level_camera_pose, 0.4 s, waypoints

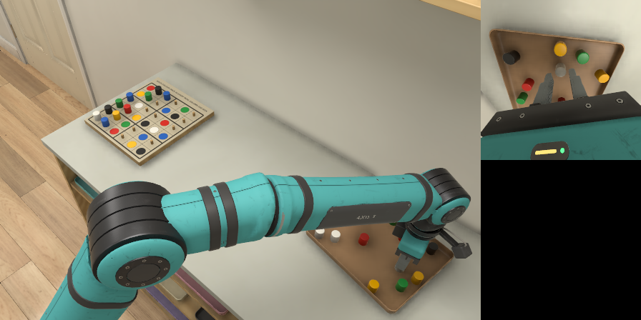R 366 838 486, 0 100 0, -55 0 -83, 31. Camera 886, 0 73 69, 100 0 0
R591710372500600500445500417031

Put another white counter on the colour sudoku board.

R592716372
